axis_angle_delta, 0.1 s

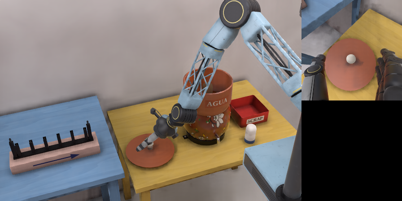R 624 442 104, 51 38 -77, 59 -80 1, 152, tips 0 -92 176, 30 93 178, 0 89 178, -30 90 178. Camera -662 785 1286, 78 -21 -59, -29 -96 -5

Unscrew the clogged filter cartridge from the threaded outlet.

position: 0.1 -0.1 2.6; rotation: 0.24 0.67 -0.70 5.0; gripper: 14.8; thumb: 0.0 0.6 0.0; index: 0.0 -0.9 0.1; middle: 0.0 -0.8 0.0; ring: 0.0 -0.7 0.0
